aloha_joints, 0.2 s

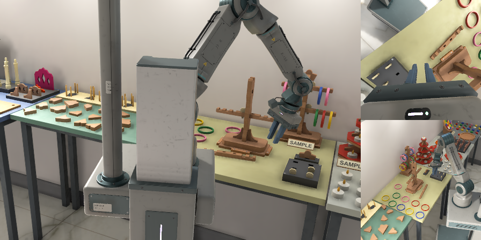R joints 42 34 -22 111 31 52 -34, 325 -345 129, 9 27 -96, 75 61 24, 19. Torso joints 512. Base. Camera -1018 -86 692, 93 6 -36, 8 -100 4
[0.727, 0.598, -0.379, 1.943, 0.540, 0.914, -0.589, 0.18, 0.512, 0.000, 0.000, 0.000]

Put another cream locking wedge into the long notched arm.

[0.804, 0.681, -0.395, 1.834, 0.578, 1.032, -0.527, 0.18, 0.512, 0.000, 0.000, 0.000]
